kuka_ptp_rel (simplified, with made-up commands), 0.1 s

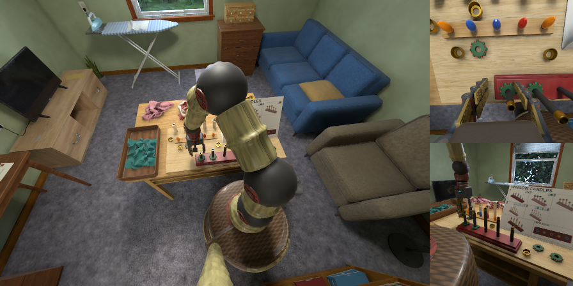R joints -8 9 39 106 1 27 26, 479 62 93, 0 0 -100, -32 -95 0, 65. Torso joints 249. Camera 35 161 925, 46 -24 -85, -45 -89 0

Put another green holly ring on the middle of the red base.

PTP_REL {A1 -0.23, A2 2.78, A3 -0.98, A4 -3.41, A5 0.11, A6 1.79, A7 -0.42}
